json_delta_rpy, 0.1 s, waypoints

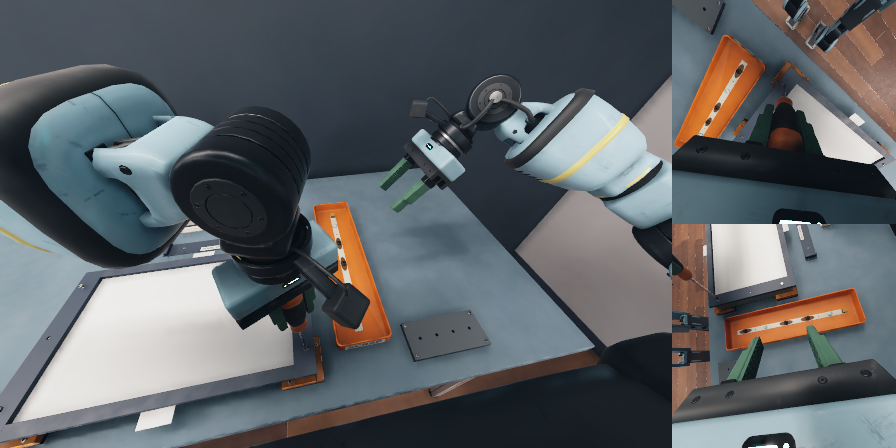R 521 -190 213, 1 65 -76, 100 0 1, 62. L 321 17 198, 0 0 -100, -44 90 0, 29. Base. Head -10 45. Camera 183 -15 489, 70 -13 -70, -18 -98 0

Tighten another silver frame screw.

{"right": {"position": {"x": 0.2, "y": 0.2, "z": 0.3}, "rotation": {"roll": 0.0, "pitch": 0.1, "yaw": 0.2}}, "left": {"position": {"x": 1.4, "y": 0.1, "z": -2.0}, "rotation": {"roll": 0.5, "pitch": -0.1, "yaw": -17.6}, "grip": 0.00}, "base": {"forward": 0.1, "left": -0.3, "turn_left": 0.0}}
